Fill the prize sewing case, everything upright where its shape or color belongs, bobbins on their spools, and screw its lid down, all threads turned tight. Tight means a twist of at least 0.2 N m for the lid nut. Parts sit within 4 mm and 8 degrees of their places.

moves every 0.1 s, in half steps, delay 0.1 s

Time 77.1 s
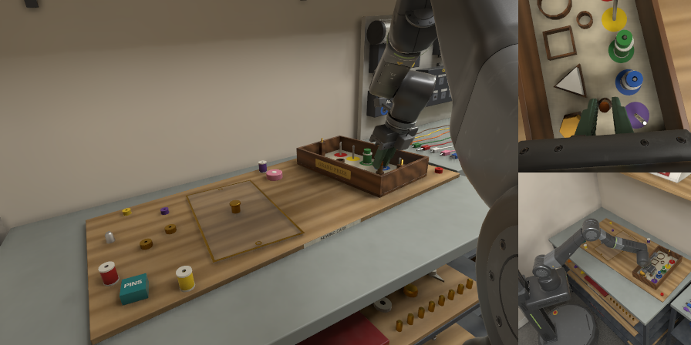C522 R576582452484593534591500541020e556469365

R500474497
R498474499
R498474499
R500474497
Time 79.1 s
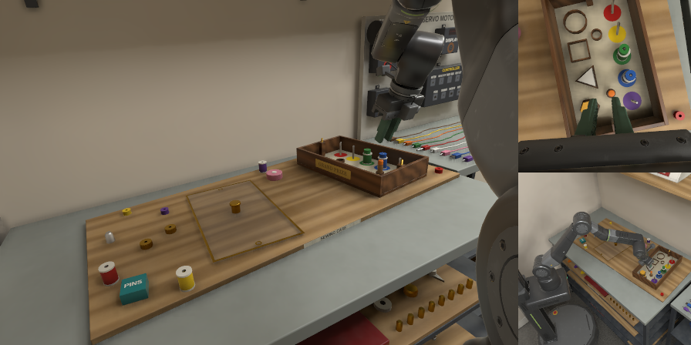C522 R574562447484593534591500541020e554456355

B510475537
B514466551
B517459561
B518456567
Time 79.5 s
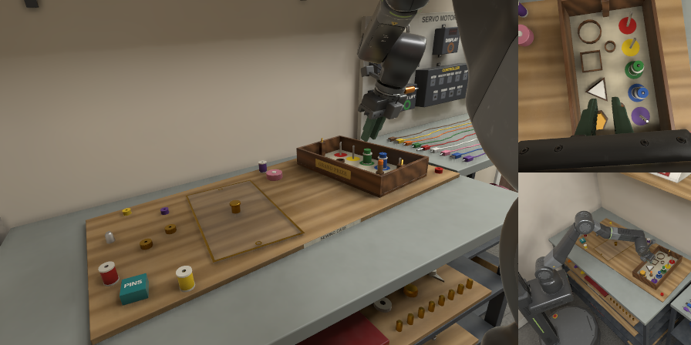C522 R565562453481593532586500550020e554456360

B519454570
R500496497 B519455569
B518458565
B515464556
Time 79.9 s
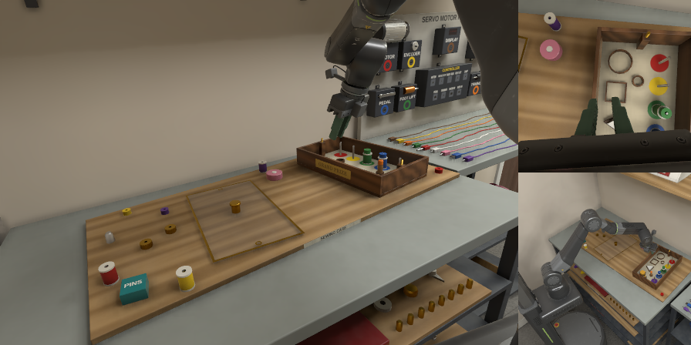C522 R544562463475593527574500567020e553456370

B511471544
B507480530
B504490515
hold
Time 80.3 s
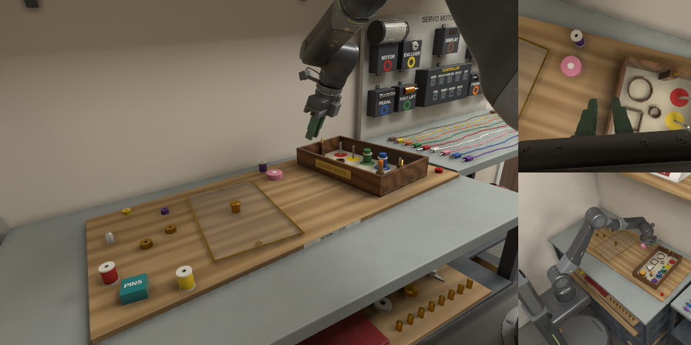C522 R529562468471593523564500577020e551455376

hold
hold
hold
hold
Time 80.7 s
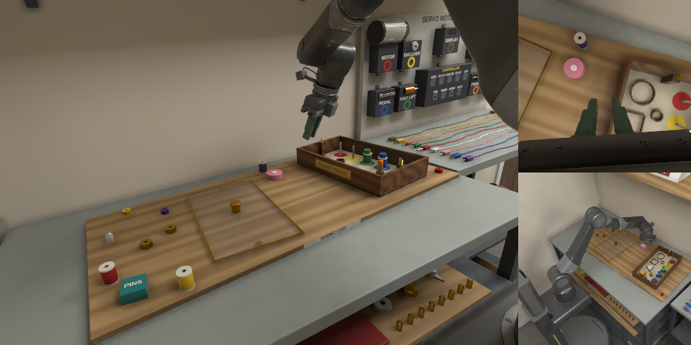C522 R528562467471593523563500577020e551455376

hold
R491500481498500499504
R480502463498500496513
R462504436498500496500
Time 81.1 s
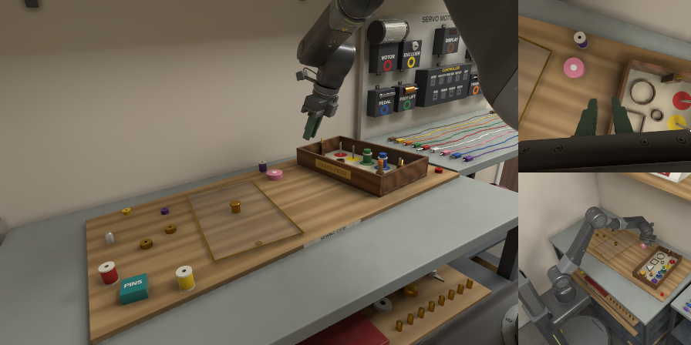C522 R528562466471593523563501577020e550455376

R448506414496500495512
R440506401496500492500
R438508397494500491500
R438510397493500493500
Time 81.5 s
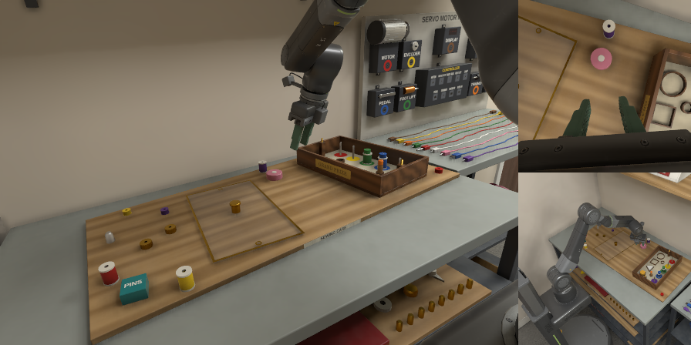C522 R517563450475595521564500577040e544449367

R438510397493500493500
R439508395493500493500
R439508395493500493500
R440508398493500493500
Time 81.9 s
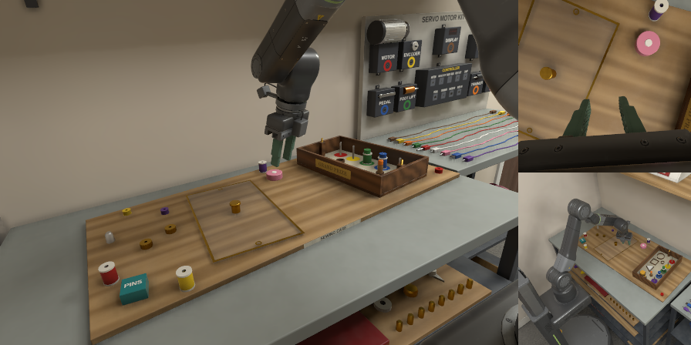C522 R503566428481597516564500577040e536444355

R440510398493500493500
R439508395493500493500
R439508395493500493500
R440508398493500493500
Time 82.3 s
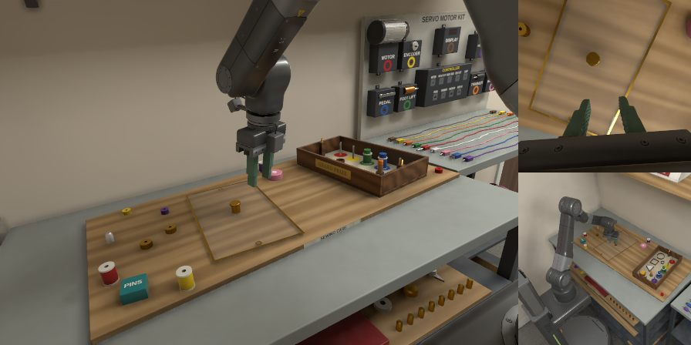C522 R489568406487599511564500577040e528441345

R440508398493498493500
R440508398493498493500
R441510397493500493500
R441510397493500493500
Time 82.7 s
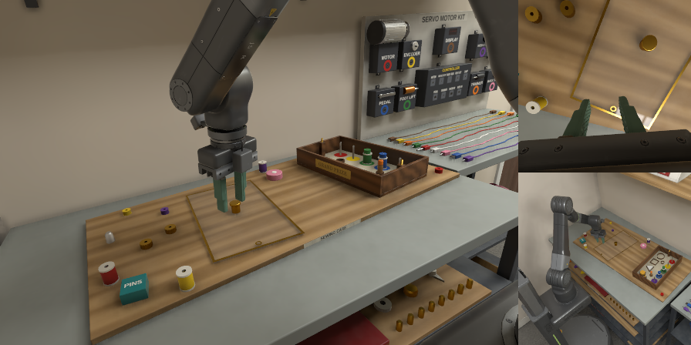C522 R475570384493600507563499577040e519441334

R443508398493500493500
R447510408493500495500
R455516421495500497500
R472520450495500497500
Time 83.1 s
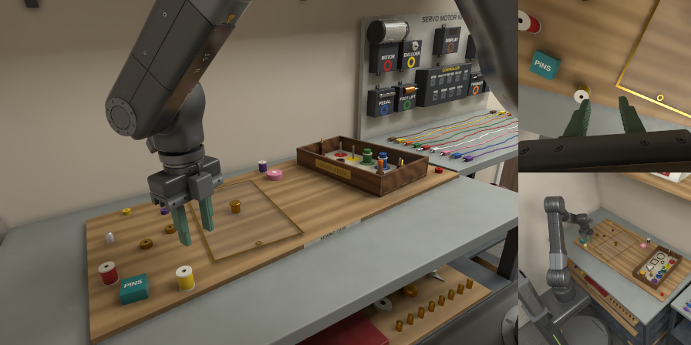C522 R462572362499600502564499577040e511443324

R487520476
R499514494
hold
R503498500
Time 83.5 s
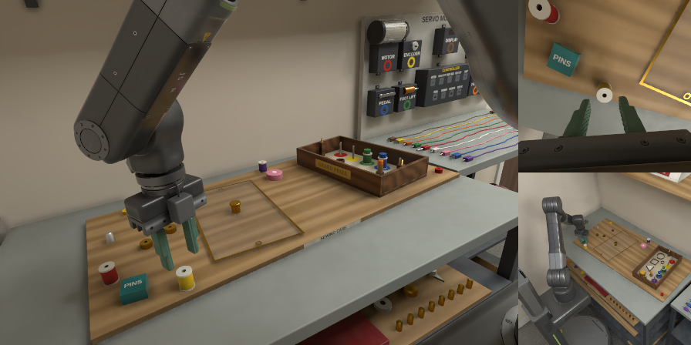C522 R458577355501600500564500577040e506446322

hold
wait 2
R504498501
hold
hold
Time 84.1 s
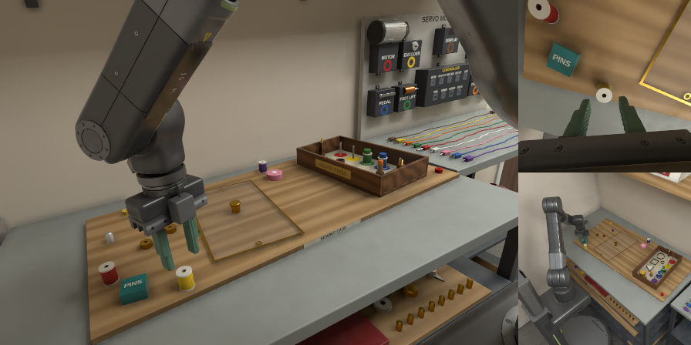C522 R458577355500600500564500577040e506446322

hold
R502508501
R499520502
R499534502
R500544500
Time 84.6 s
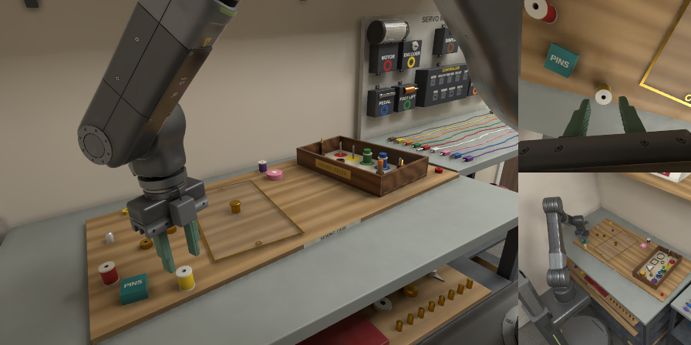C522 R458579356500600500564500577040e505448322

R503538500
R503526500
R503512500
R503506500
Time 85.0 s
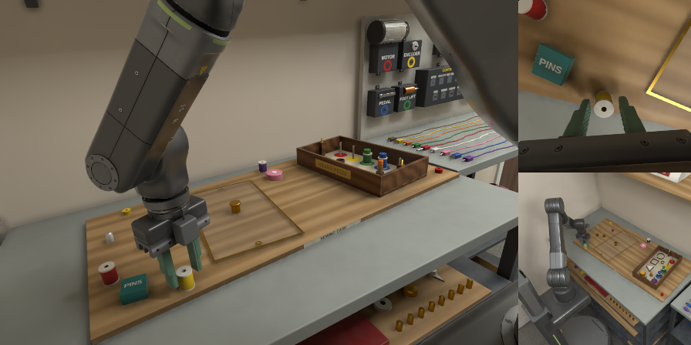C522 R457587356500600500564500577040e500452324

hold
hold
R501498498500500500482
hold
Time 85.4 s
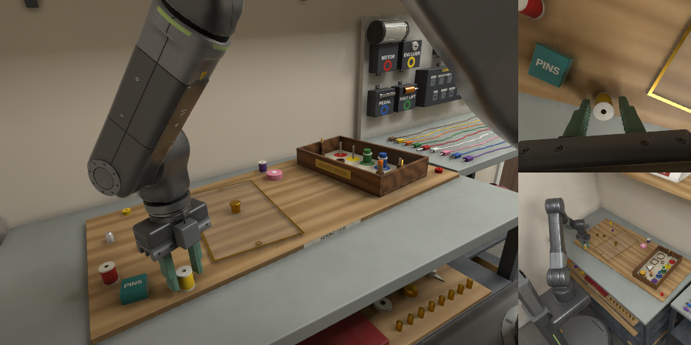C522 R457588356500600500564500577040e500453324

hold
hold
hold
hold
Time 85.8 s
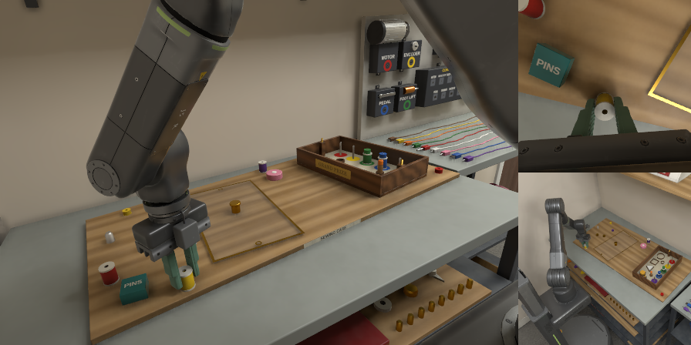C522 R457588356500600500564500577026e499453324

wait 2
R504486501
R508474506
R524470525
R542474547
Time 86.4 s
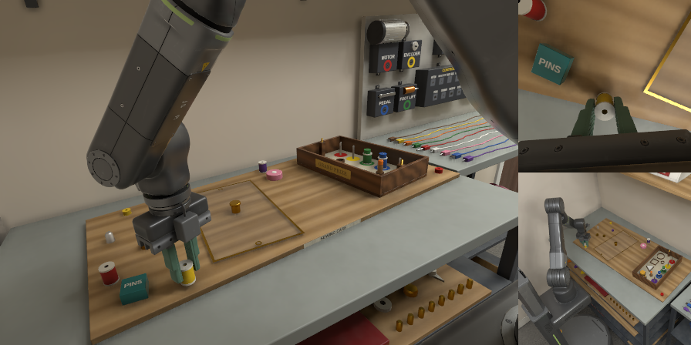C522 R458585357500600500564500577026e501451324

R558476571
R570480584
R577484589
R577486589
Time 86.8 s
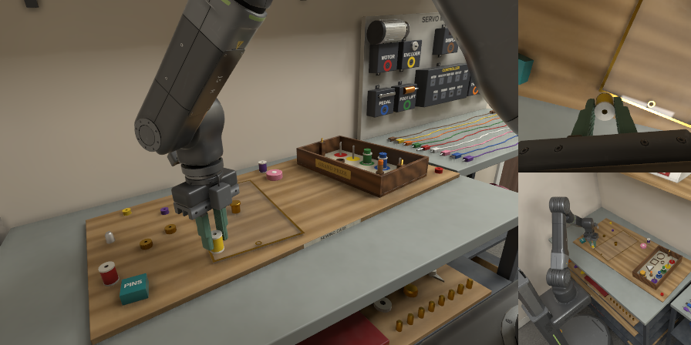C522 R472580373500600499564500577026e509447332

R575484591
R575482591
R575484591
R577484589
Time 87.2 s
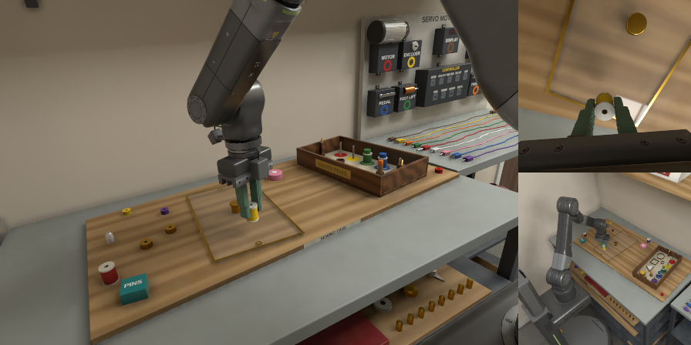C522 R488577392500600499564500577026e519446343

R577484589
R575484591
R574486589
R575486588
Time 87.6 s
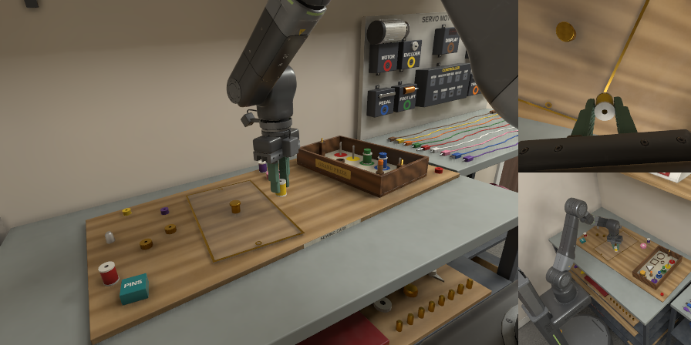C522 R505574412500600499564500577026e528446354

R575484588
R575484591
R575484591
R575486588
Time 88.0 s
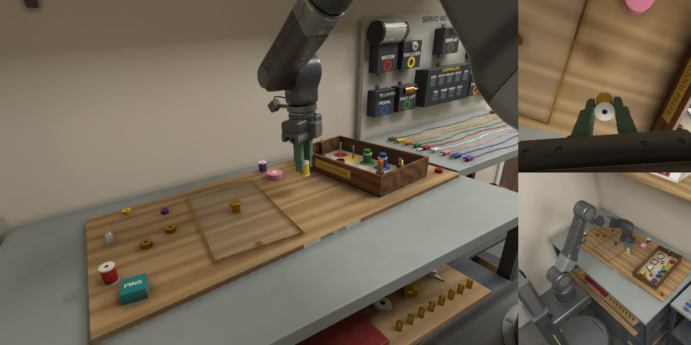C522 R521571432500600499564500577026e537449364

R573486587
R574484589
R574484589
R574486589
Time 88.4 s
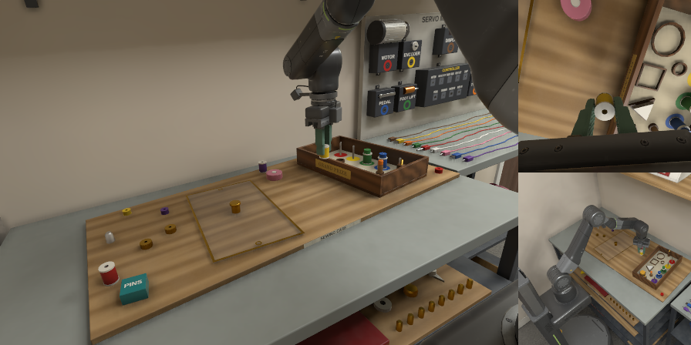C522 R538568452500600499564500577026e545455374

R574486589
R575484588
R573484587
R570486584
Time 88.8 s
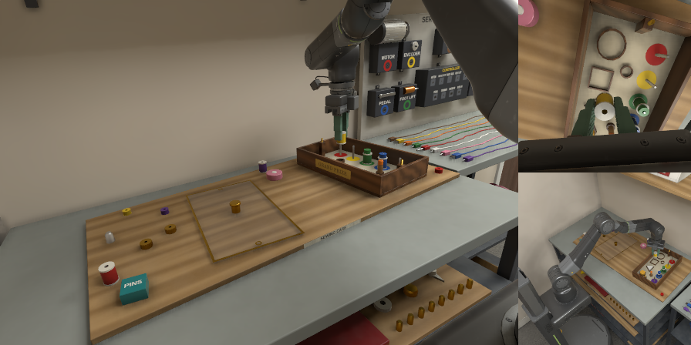C522 R554565471500600499564500577026e554466385

R561494576
R549502559
R528512533
R511516513
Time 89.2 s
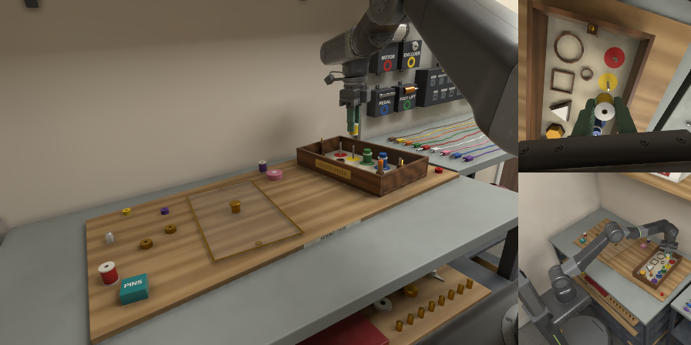C522 R567565486500600499564500577026e561481396

R502510501
R501502498502500501500
R500498497
hold
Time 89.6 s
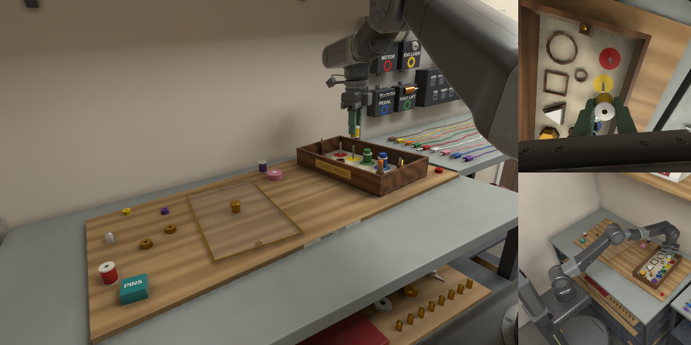C522 R568567487500600500564500577026e561484397

hold
hold
R498498496
R496498495
hold
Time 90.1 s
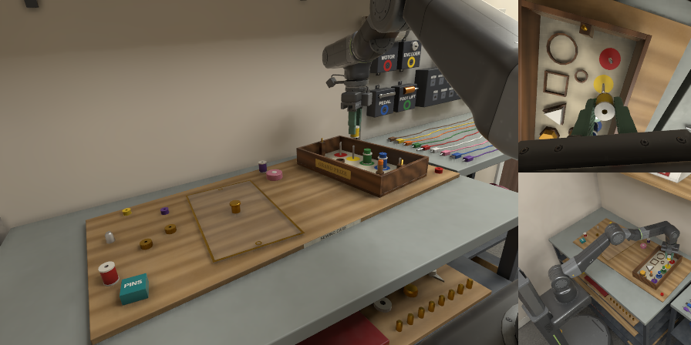C522 R568567487500600500564500577026e561484397

R498496496
hold
hold
R498516496
R497534498
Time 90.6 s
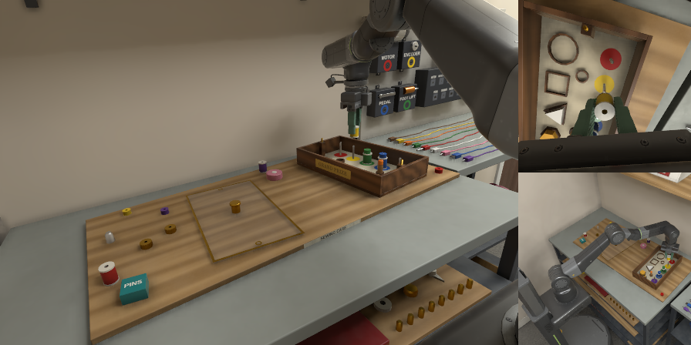C522 R567567487500600500564500577026e561484397

R497538498
R500532497
R500536497
R500544497
